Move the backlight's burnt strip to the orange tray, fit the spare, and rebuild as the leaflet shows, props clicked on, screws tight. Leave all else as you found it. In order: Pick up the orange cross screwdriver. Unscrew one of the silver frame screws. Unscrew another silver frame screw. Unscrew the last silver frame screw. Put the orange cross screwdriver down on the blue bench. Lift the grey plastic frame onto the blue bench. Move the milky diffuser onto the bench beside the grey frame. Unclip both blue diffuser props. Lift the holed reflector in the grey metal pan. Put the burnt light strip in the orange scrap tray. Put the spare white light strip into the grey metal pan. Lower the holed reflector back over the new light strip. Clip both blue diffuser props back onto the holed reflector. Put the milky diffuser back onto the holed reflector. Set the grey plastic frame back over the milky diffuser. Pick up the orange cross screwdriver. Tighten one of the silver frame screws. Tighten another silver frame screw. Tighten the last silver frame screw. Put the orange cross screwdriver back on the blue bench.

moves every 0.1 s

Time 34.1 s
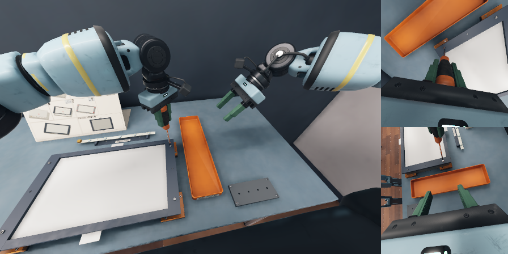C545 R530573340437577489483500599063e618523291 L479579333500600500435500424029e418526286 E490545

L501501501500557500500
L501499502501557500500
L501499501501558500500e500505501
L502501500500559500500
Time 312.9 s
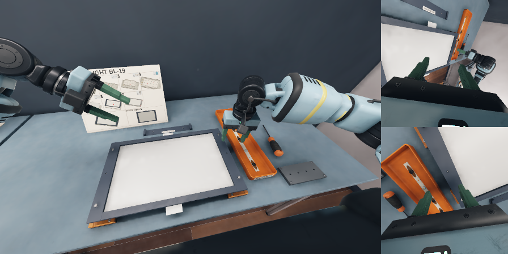C545 R545602332500600500400500509066e614549298 L450562328572568513567427512072e375551258 E490545

B504461500
B503461501
B503462501
B504462500
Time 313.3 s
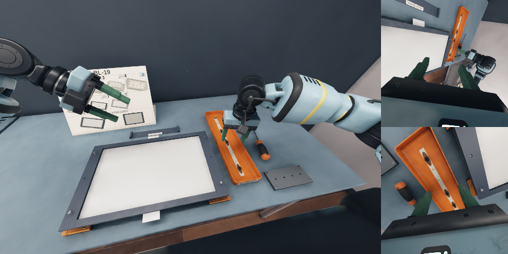C545 R545602332500600500400500509066e614549298 L450562328572569513567427512072e375551258 E490545

B504463500
B504464500
B503465501
B503467500
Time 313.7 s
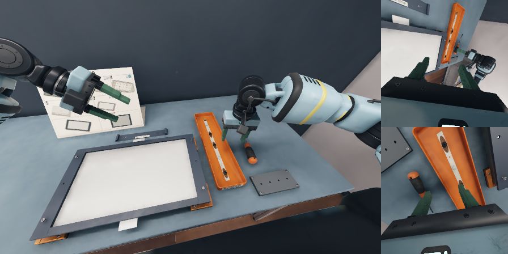C545 R545602332500600500400500509066e614549298 L450562328572569513567427512072e375551258 E490545

B503469500
B503472500
B502474501
B502476501
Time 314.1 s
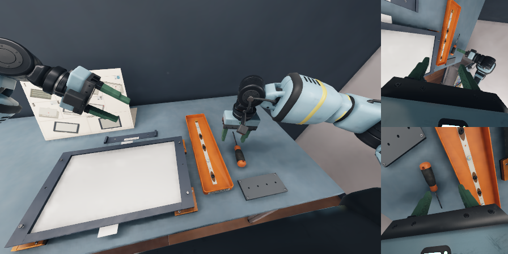C545 R545602332500600500400500509066e614549298 L450562328572569513567427512072e375551258 E490545

B502479500
B502483500
B502486500
B501489500
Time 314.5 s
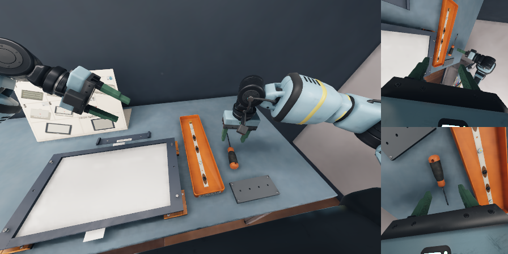C545 R545602332500600500400500509066e614549298 L450562328572569513568427512072e375551258 E490545

B501492500
B500495500
hold
hold
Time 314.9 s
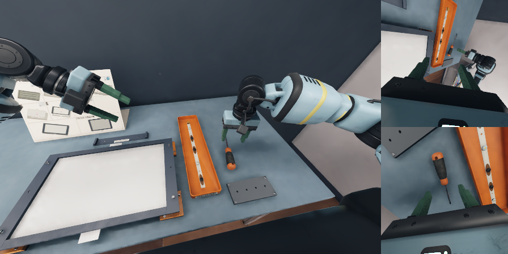C545 R545602332500600500400500509066e614549298 L450562328572569513568427512072e375551258 E490545

hold
hold
hold
R501511500500500500478
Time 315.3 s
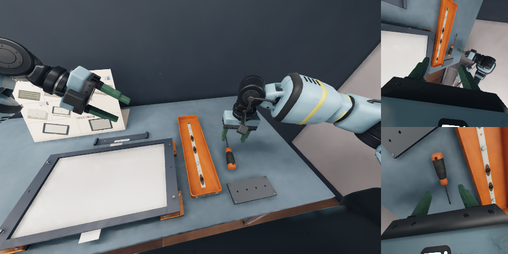C545 R545602332500600500400500509066e614549298 L450562328572569513567427512072e375551258 E490545

R501522499500499500500
R501533499
R501538500500499500500
R501536500
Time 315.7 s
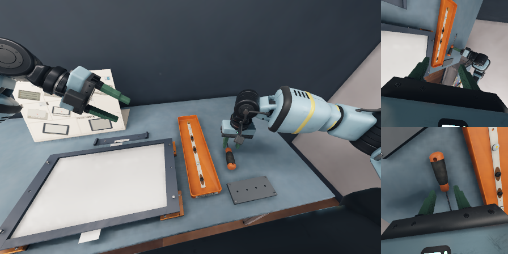C545 R546615331500600499400500507044e614554297 L450562328572569513567427512072e375551259 E490545

R500528500
R500521500
R500516500
R500509500
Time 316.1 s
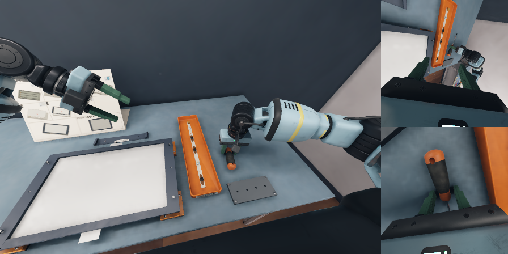C545 R546624331500600499400500507044e614559297 L450562328572569513567427512072e375551259 E490545

hold
hold
R500502500500500500460
R500502500500500500460
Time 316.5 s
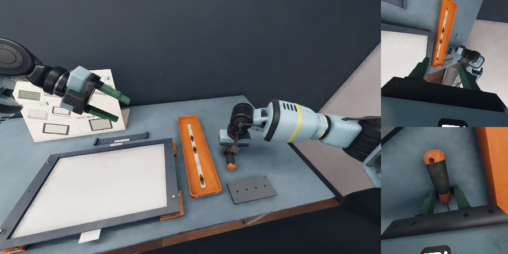C545 R546625332501600500400501507038e613559297 L450562329572569513567427512072e375551259 E490545

R500502500500500501460
R500502500501500501470
hold
hold
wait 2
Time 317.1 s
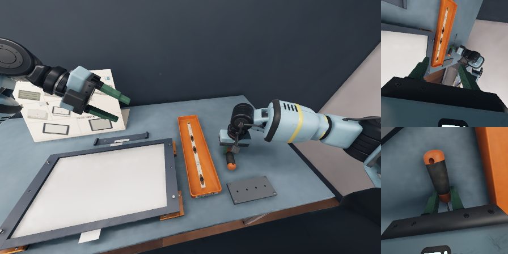C545 R546625331500600500400500507027e614559297 L450562329572569513567427512072e375551259 E490545

R500488500
R498471500499501501500e501484502
R491454500498505502500
R482447499495510504500
